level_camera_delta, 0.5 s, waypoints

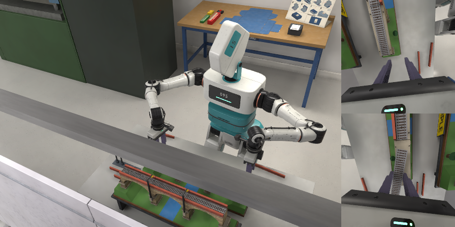R -147 1247 1176, 0 100 1, -66 1 -75, 35. L 303 1222 963, 0 100 0, 48 0 88, 48. Base. Camera 1444, -5 64 76, 100 8 0

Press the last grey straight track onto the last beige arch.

R512512468500475500491 L500500500 B500500500
